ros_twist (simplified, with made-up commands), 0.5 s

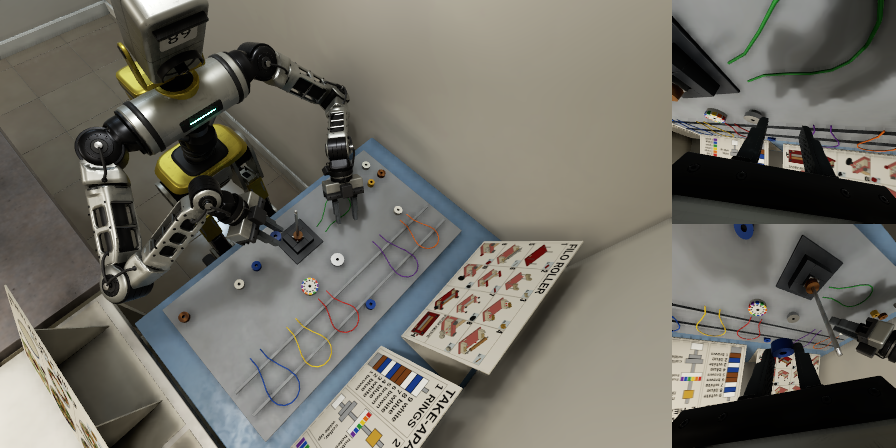R 425 -56 210, 50 37 -78, -61 79 -1, 27. L 474 165 77, 57 -33 -75, 47 88 -3, 42. Base. Camera 734 -232 984, -26 35 -90, 72 69 6

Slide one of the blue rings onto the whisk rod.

right_twist: {linear: {x: -0.031, y: 0.144, z: 0.048}, angular: {x: 0.00, y: 0.01, z: 0.21}}
right_gripper: {position: 0.000}
left_twist: {linear: {x: 0.107, y: 0.235, z: -0.014}, angular: {x: 0.05, y: 0.08, z: 1.12}}
left_gripper: {position: 0.042}
cmd_vel: {linear: {x: 0.000, y: 0.000}, angular: {z: 0.000}}
